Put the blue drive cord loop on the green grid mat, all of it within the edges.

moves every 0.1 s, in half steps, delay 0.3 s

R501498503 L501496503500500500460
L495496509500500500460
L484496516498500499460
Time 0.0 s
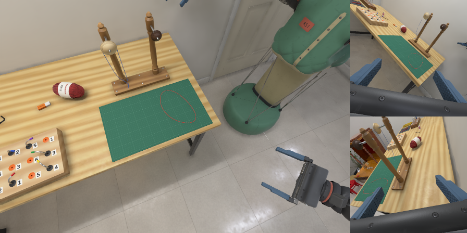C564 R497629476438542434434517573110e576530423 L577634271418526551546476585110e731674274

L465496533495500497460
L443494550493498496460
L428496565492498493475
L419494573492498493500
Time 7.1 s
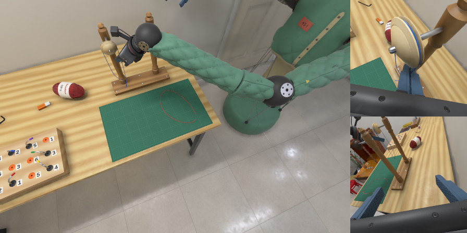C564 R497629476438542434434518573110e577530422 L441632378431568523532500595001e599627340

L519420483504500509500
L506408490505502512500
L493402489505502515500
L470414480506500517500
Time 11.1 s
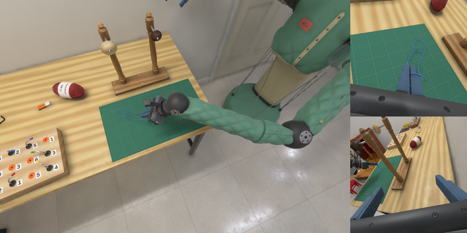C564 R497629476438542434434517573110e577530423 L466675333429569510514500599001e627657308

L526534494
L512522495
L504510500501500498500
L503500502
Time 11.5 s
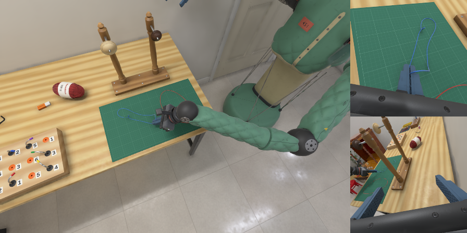C564 R497629476438542434434517573110e576530423 L477687329432573508512500599001e637665303

hold
hold
L503496499500500500539
hold
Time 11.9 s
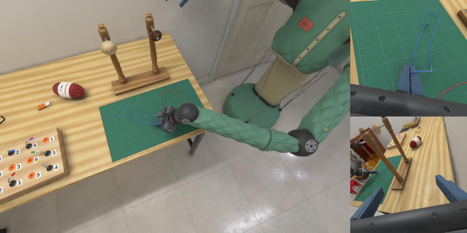C564 R497629476438542434434517573110e576530423 L478690329433573508512500599001e638667303

hold
hold
hold
hold
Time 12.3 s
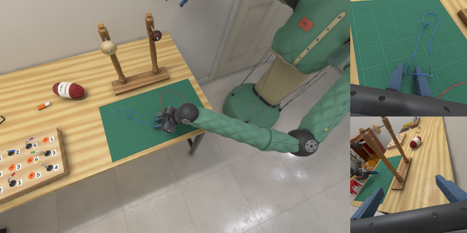C564 R497629476438542434434517573110e576530423 L478690329433574508512500599034e639667303

L503494499
L510486499
L522474499499500502500
L534458497
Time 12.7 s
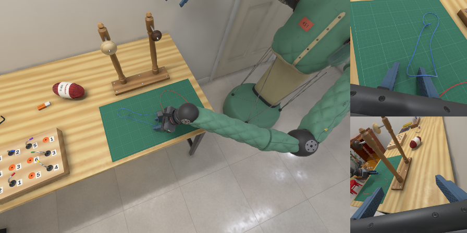C564 R497629476438542434434517573110e576530423 L478690329433574508512500599040e639667303

L544442495
L550426494
L549416496502500501500
L542412494
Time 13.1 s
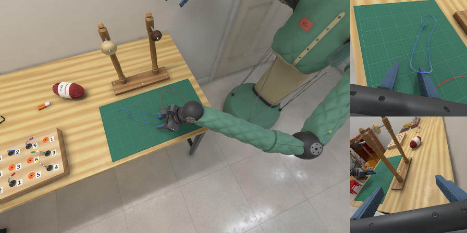C564 R497629476438542434434517573110e576530423 L483683329432573508512501599040e642666300

L535416495500500500500
L526436499
R502498501 L516460500
L509480501
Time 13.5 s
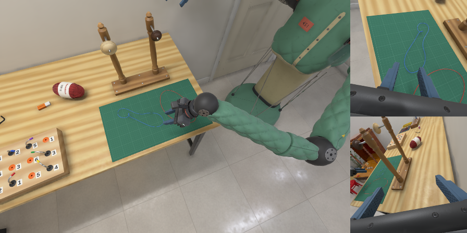C564 R497629476438542434434517573110e576530423 L492668328432573508512500599040e647660292

L503492499
hold
hold
hold
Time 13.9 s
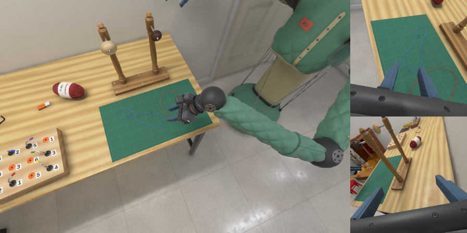C564 R497629476438542434434517573110e576530423 L495659327432573508512500599040e649656290

hold
hold
hold
hold
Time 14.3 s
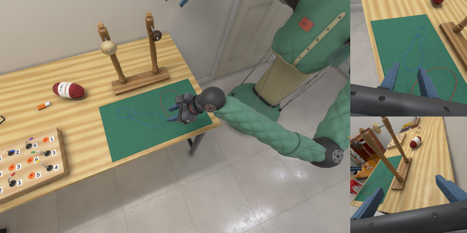C564 R497629476438542434434517573110e576530423 L495659327432573508512500599040e649656290

hold
hold
hold
hold
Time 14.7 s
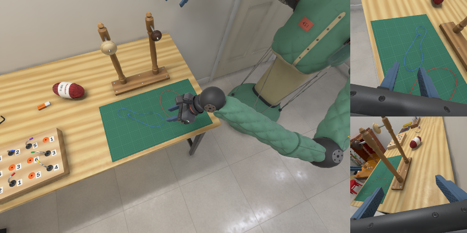C564 R497629476438542434434517573110e576530423 L495659327432573508512500599040e649656290

hold
hold
hold
hold
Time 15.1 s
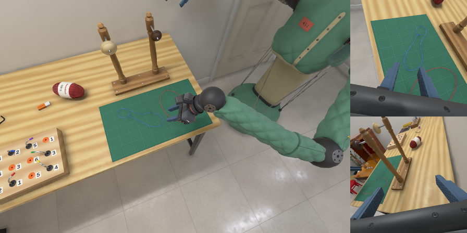C564 R497629476438542434434517573110e576530423 L495659327432573508512500599040e649656290

done
